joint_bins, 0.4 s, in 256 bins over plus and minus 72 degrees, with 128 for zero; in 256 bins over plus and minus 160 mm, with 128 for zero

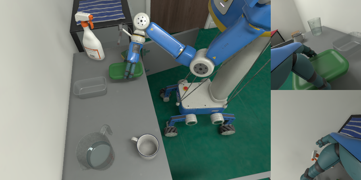R joints 15 34 14 141 -126 72 -70, 506 -172 1221, 41 91 -3, 87 -40 -30, 96, tips 15 -12 123, 21 106 124, 4 106 125. L joints 20 -1 -23 98 -43 -113 113, 553 164 872, 42 8 -90, 9 -99 -5, 92, tips 15 9 124, 21 -98 126, 4 -97 125. Torso joints 640. Base. Camera 474 680 1452, 5 -56 -83, -100 1 -6

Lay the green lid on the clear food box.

128 128 128 128 128 128 128 255 128 128 128 128 128 128 128 128 128 143 117 141 113 119 125 121 203 128 128 128 128 128 128 128 128 128 128 128 128 128
